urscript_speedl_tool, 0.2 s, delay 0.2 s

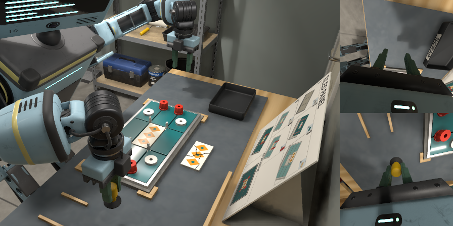R -107 552 510, 1 100 3, 42 -3 91, 24. L 65 544 1142, 1 100 0, 86 -1 -51, 47. Base. Camera 666, 2 55 83, 100 -4 0

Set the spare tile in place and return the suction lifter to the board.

speedl(in_tool([-0.003, -0.013, 0.152, 0.00, 0.00, 0.00]), a=5) # right
rq_move(255) # right
speedl(in_tool([0.000, 0.000, 0.000, 0.00, 0.00, 0.00]), a=5) # left
rq_move(147) # left
set_base([0.000, 0.000, 0.00])
